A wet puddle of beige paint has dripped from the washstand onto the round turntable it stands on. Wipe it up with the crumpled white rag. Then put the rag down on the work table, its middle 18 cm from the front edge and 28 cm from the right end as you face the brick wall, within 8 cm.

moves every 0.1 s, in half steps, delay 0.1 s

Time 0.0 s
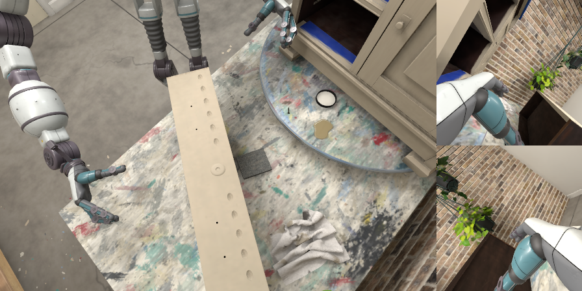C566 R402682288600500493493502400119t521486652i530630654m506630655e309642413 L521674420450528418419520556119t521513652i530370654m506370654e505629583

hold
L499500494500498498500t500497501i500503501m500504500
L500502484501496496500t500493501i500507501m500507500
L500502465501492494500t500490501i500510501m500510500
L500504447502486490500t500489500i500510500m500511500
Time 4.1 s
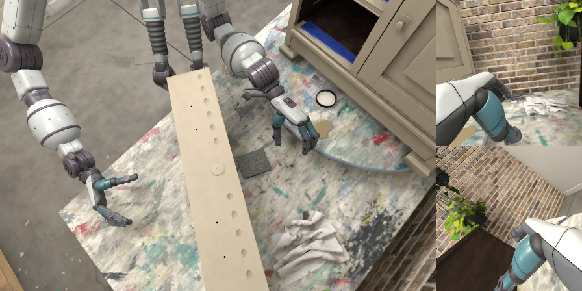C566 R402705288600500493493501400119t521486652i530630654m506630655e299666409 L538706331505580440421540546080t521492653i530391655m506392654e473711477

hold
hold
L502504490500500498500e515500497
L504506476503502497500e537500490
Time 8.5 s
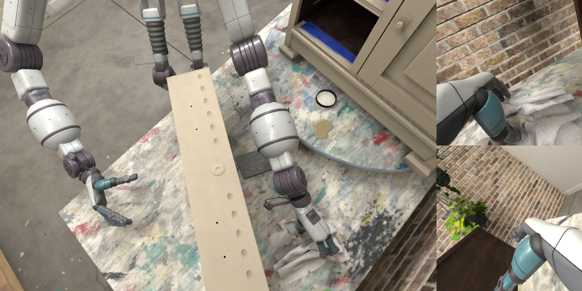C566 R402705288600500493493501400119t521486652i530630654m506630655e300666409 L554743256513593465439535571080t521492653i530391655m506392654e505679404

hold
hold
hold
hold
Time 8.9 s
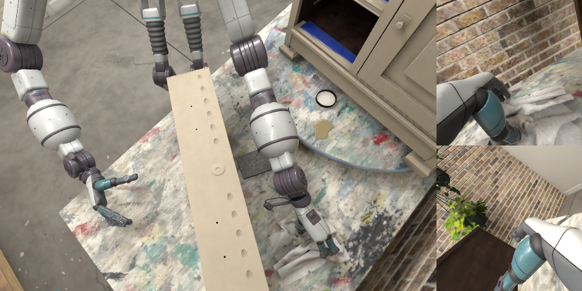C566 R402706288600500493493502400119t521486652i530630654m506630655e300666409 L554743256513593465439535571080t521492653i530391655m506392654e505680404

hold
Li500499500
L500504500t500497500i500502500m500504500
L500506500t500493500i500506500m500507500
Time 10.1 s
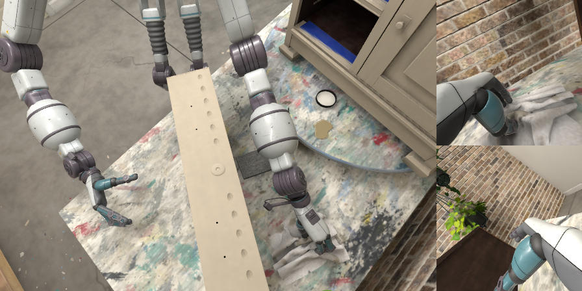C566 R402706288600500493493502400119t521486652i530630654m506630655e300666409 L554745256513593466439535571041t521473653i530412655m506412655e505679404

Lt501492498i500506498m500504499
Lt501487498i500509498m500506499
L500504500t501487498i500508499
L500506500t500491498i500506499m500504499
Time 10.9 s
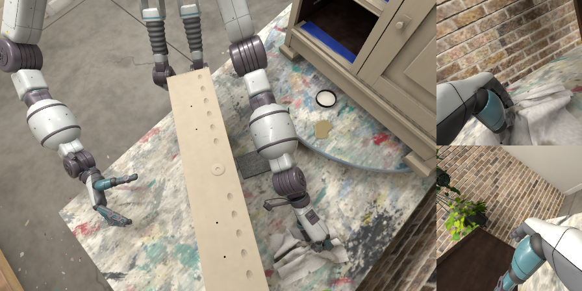C566 R402705288600500493493502400119t521486652i530630654m506630655e300666409 L554747257513593466439535571011t523455650i530426652m506422653e504679403

L500508500i500503500m500503500
L500508500t500497499i500503499m500503500
Lt500497500i500503500m500503500
Li500503500
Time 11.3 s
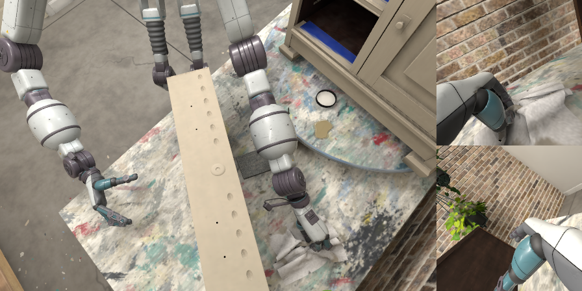C566 R402705288600500493493502400119t521486652i530630654m506630655e300666409 L554748257513593466439535571004t523452649i530429652m506425653e504679403

Lt500498500m500502500
Lt500497500i500503500m500503500
Li500504499
Lt500497500m500503500
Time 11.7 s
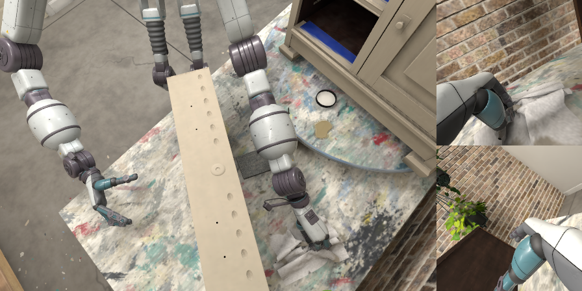C566 R402705288600500493493502400119t521486652i530630654m506630655e300666409 L554748257513593466439535571000t523450650i530430653m506428653e504679403

Lt500496499i500505499m500503500
hold
Lt500495499i500506499m500502500
Li500506498m500502499
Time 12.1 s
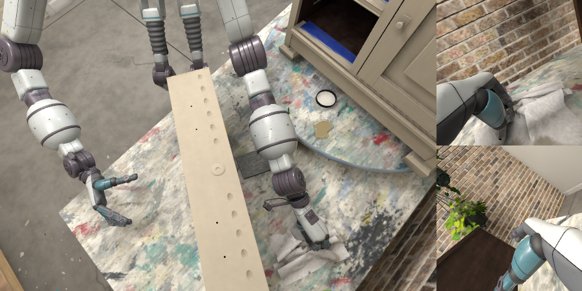C566 R402705288600500493493502400119t521486652i530630654m506630655e300666409 L554748257513593466439535571000t523450651i530431654m506431653e504679403

Li500507498
Lt500494498m500503499
Lm500502500
hold
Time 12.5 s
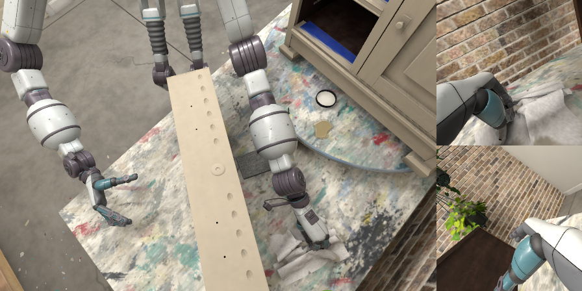C566 R402705288600500493493502400119t521486652i530630654m506630655e300666409 L554748257513593466439535571000t523450651i530431654m506433653e504679403

Lt500493498i499508497
Lm500502500
hold
L501496504500498502500
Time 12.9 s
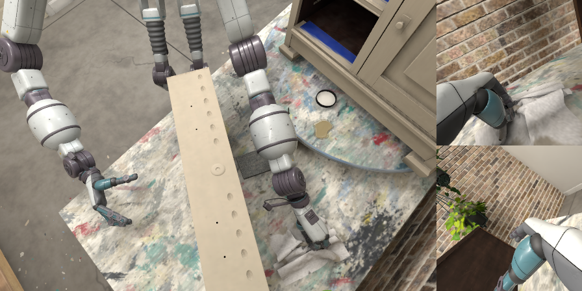C566 R402705288600500493493502400119t521486652i530630654m506630655e300666409 L554748257513593466439535571000t522450651i530431654m506433653e504679403

L504486509500494502500
L506468520500488502500
L508450529497482503500
L511434540497474505500
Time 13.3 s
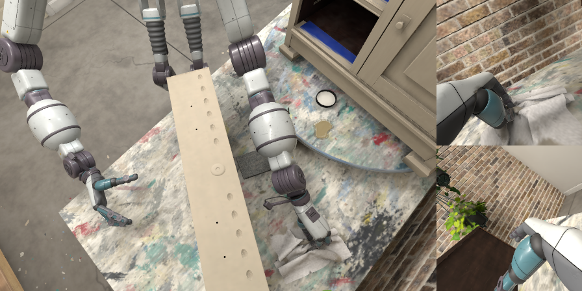C566 R402706288600500493493502400119t521486652i530630654m506630655e300666409 L555742260514593466433534566000t522450651i530431654m506434653e503683407

L512422546497470505500
L512414552497468505500
L515410559497470505500
L515410565497474503500e490524535
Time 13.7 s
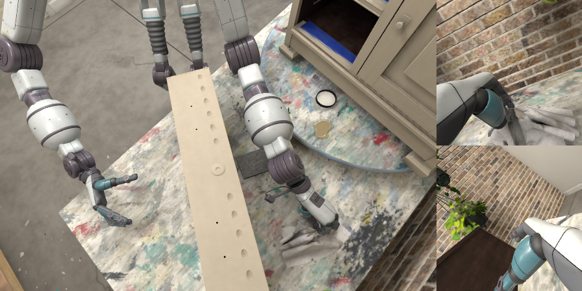C566 R402706288600499493493502400119t521486652i530630654m506630655e300666409 L558726271517593466420533550000t522450651i530431654m506434653e498689415

L514410569500478502500e509520539
L514414573502484500500e515520543
L513416577502490500500
L514416581502494500500
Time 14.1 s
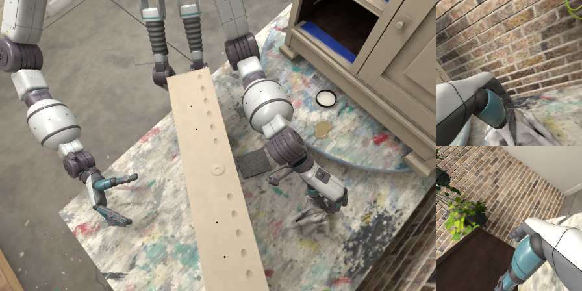C566 R402706288600500493493502400119t521486652i530630654m506630655e300666409 L561708285520593468414532540000t522450651i530431654m506434653e500694423

L513414583502494499500
L513416585502494499500
L513416585502494499500
L515416584502494499500e521508534
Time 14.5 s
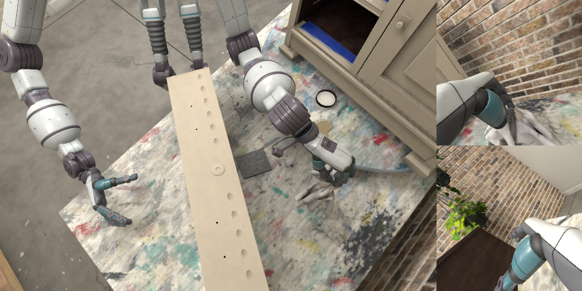C566 R402706288600499493493502400119t521486652i530630654m506630655e300666409 L563691302522592469413533537000t522450651i530431654m506434653e501697432

L515418584502494499500
L517424586502492499500
L514436590502490499500
L513452592503488497500
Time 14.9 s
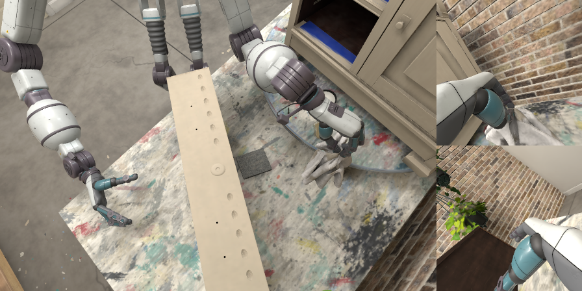C566 R402705288600500493493502400119t521486652i530630654m506630655e300666409 L566676320524592470412534533000t522450651i530431654m506434653e505699438

L517468594505484495500e507510539
L518484597505480495500e504512544
L519494593505478495500e500514545
L516502582505480495500e494514542
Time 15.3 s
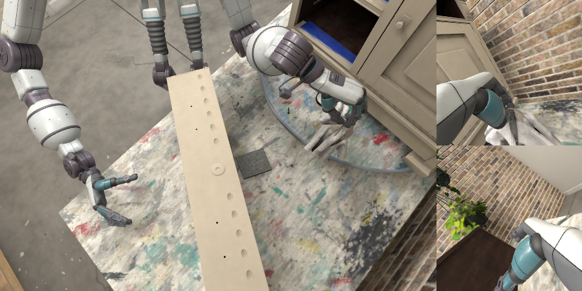C566 R402706288600500493493502400119t521486652i530630654m506630655e300666409 L570672339531592475409536522000t522450651i530431654m506434653e505702447

L511502566505482495500e494510534
L508502545503486495500
L506502528
L503504513502496499500
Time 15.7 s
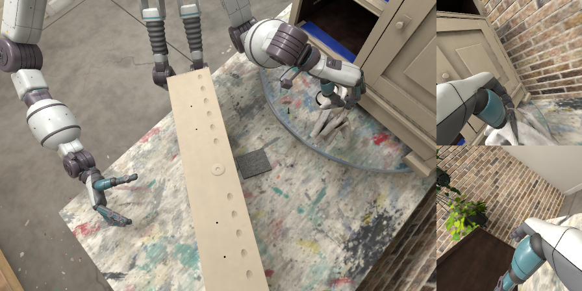C566 R402705288600500493493502400119t521486652i530630654m506630655e300666409 L572672350536591480409539515000t522450651i530431654m506434653e504703453

hold
L500500500
hold
hold
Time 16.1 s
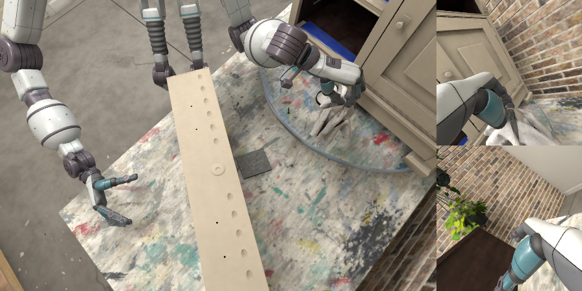C566 R402706288600500493493502400119t521486652i530630654m506630655e300666409 L572672351536591481409539514000t522450651i530431654m506434653e504703453

hold
hold
hold
hold
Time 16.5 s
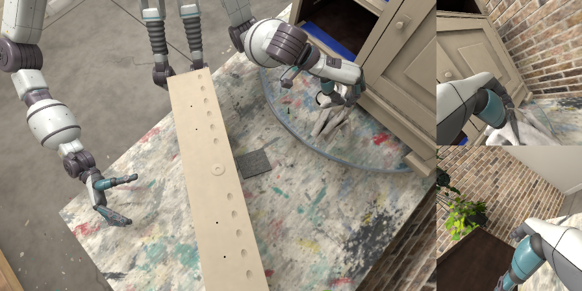C566 R402706288600500493493502400119t521486652i530630654m506630655e300666409 L572672350536591481409539514000t522450651i530431654m506434653e504703453

hold
hold
hold
hold
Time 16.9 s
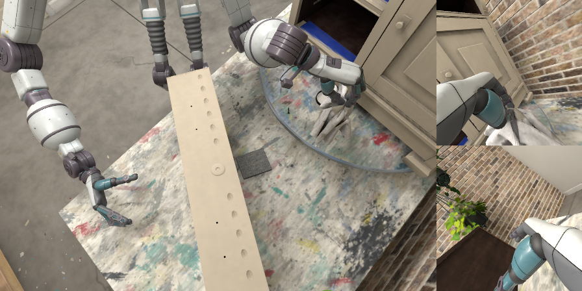C566 R402706288600500493493502400119t521486652i530630654m506630655e300666409 L572672350536591481409539514000t522450651i530431654m506434653e504703453

hold
hold
hold
hold
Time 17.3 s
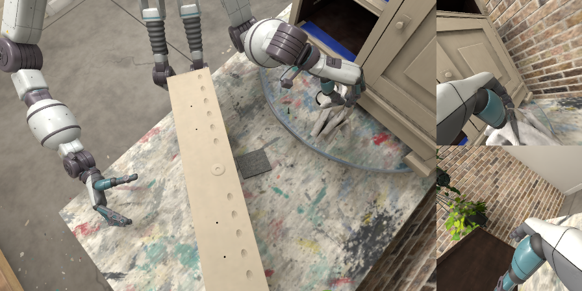C566 R402706288600500493493502400119t521486652i530630654m506630655e300666409 L572672350536591481409539514000t522450651i530431654m506434653e504703453

hold
hold
hold
hold
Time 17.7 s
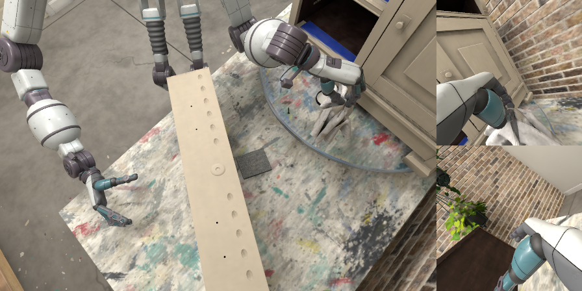C566 R402706288600500493493502400119t521486652i530630654m506630655e300666409 L572672350536591481409539514000t522450651i530431654m506434653e504703453

L500504500
L504536501
L505570503500498498500
L507590506503498497500t501493498
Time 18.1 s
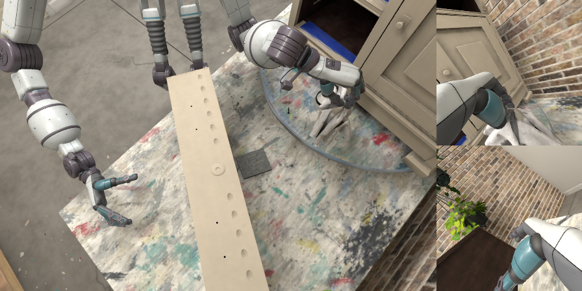C566 R402706288600500493493502400119t521486652i530630654m506630655e300666409 L573679351536591482409539514000t522450651i530431654m506434653e502705456

L507588506503498495500
L507582506501498494500i500509497
L507578506501496496500m500501499
L507570506501496496500
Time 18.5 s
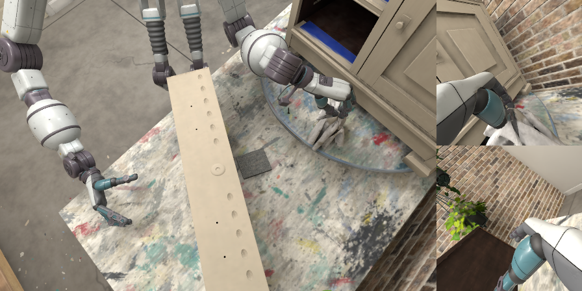C566 R402705288600500493493502400119t521486652i530630654m506630655e300666409 L574695352540590484410542513000t522450651i530431654m506434653e497707465

L505568505503498497500t501492497
L503558505503498495500m500501500
L503546503
L508520510501498496500
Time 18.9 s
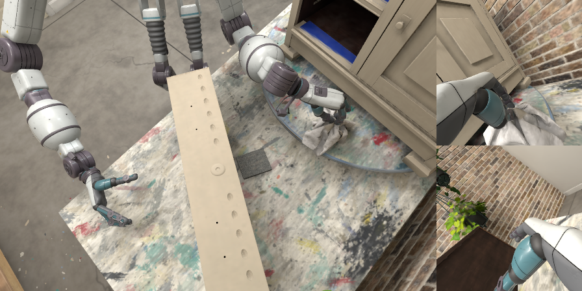C566 R402706288600500493493502400119t521486652i530630654m506630655e300666409 L575707353542590486411544512000t522450651i530431654m506434653e494708469

L511498521
L507490530
L498498534
L485504529
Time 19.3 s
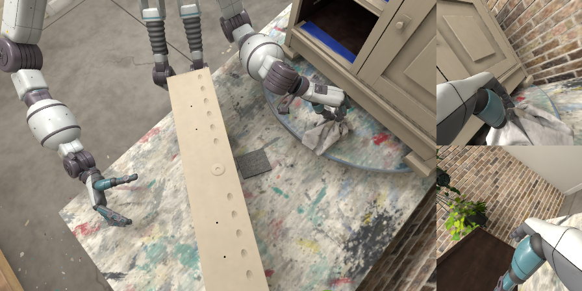C566 R402705288600500493493502400119t521486652i530630654m506630655e300666409 L577707358543589486411545512000t522450651i530431654m506434653e494708473

L475504521
L468502507
L466502494
L474502481
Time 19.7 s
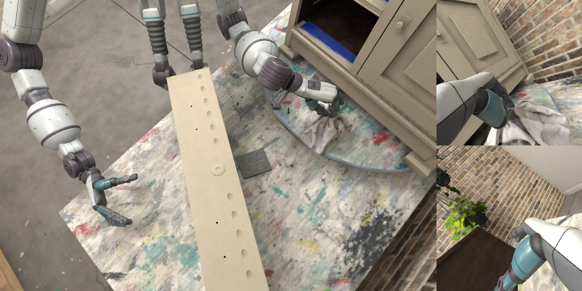C566 R402705288600500493493502400119t521486652i530630654m506630655e300666409 L571708360543589486411545512000t522450651i530431654m506434653e490709476

L481504475
L493504470
L505504468
L519500472
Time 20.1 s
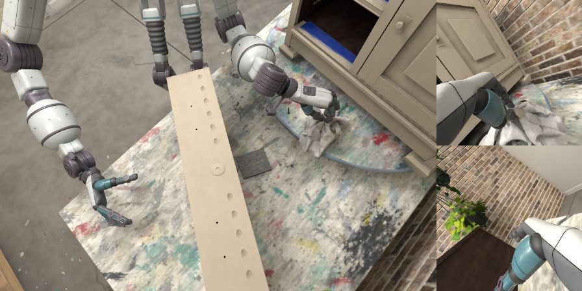C566 R402706288600500493493502400119t521486652i530630654m506630655e300666409 L569708355543589487411545512000t522450651i530431654m506434653e489709471

L527502482
L530502495
L532500505
L526498519
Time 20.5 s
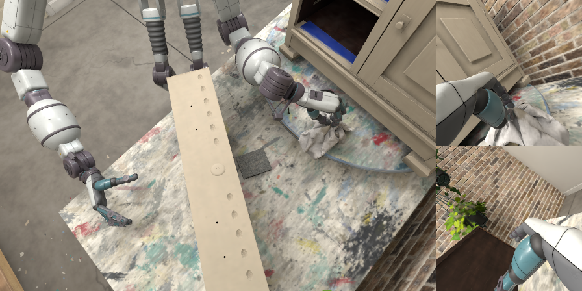C566 R402706288600500493493502400119t521486652i530630654m506630655e300666409 L575709353543589487411545512000t522450651i530431654m506434653e492708468

L518500527
L505502532
L492502533
L481502526
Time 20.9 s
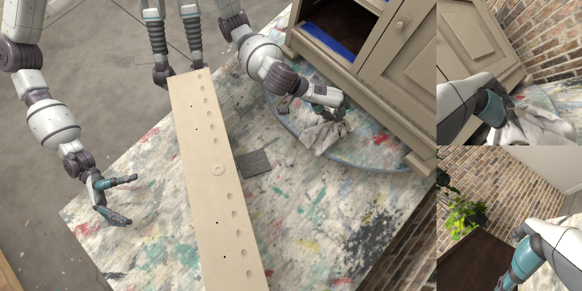C566 R402706288600500493493502400119t521486652i530630654m506630655e300666409 L576709359543589486411545512000t522450651i530431654m506434653e492709473

L474500516
L469502503
L469504493
L474504479
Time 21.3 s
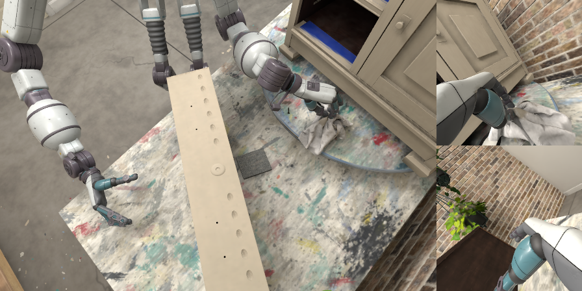C566 R403705288600500493493502400119t521486652i530630654m506630655e300666409 L571709360543589486411545512000t522450651i530431654m506434653e488709475

L484504472
L492504463
L496504458
L507502452
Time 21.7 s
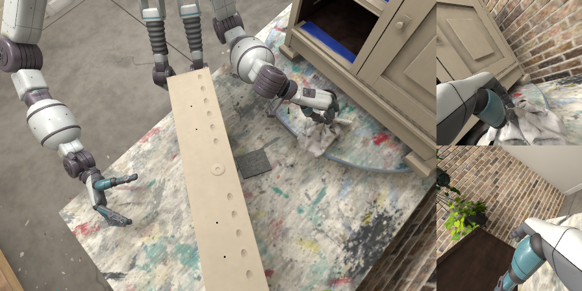C566 R402705288600500493493502400119t521486652i530630654m506630655e300666409 L568710353543589487411545512000t522450651i530431654m506434653e486709469

L521502454
L543502467
L555502486
L559500512
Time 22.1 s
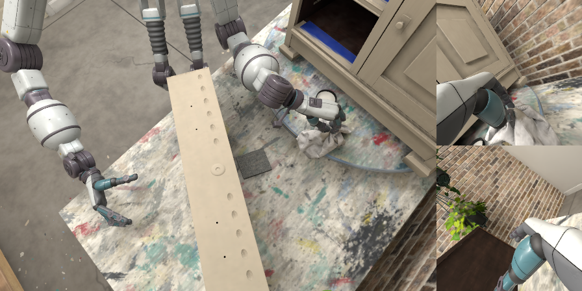C566 R402706288600500493493502400119t521486652i530630654m506630655e300666409 L575710347543589487411545512000t522450651i530431654m506434653e491708462

L552498533
L539498550
L523498561
L500500562
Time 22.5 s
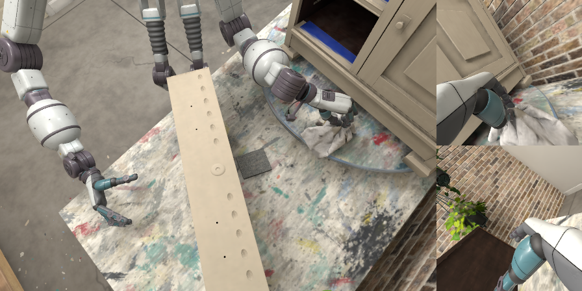C566 R402706288600500493493502400119t521486652i530630654m506630655e300666409 L584710355543589486411545512000t522450651i530431654m506434653e494708468

L480502559
L461504544
L450502527
L443504515
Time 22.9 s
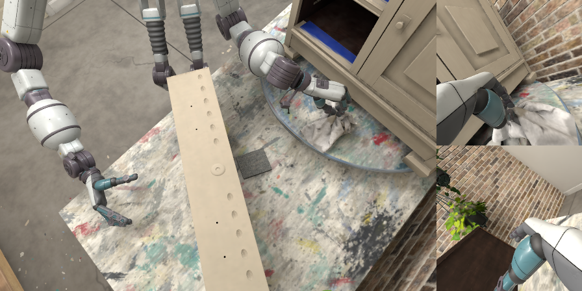C566 R402705288600500493493502400119t521486652i530630654m506630655e300666409 L577710364543589486411545512000t522450651i530431654m506434653e488709478

L442504509
L445506497
L447504481
L458506461
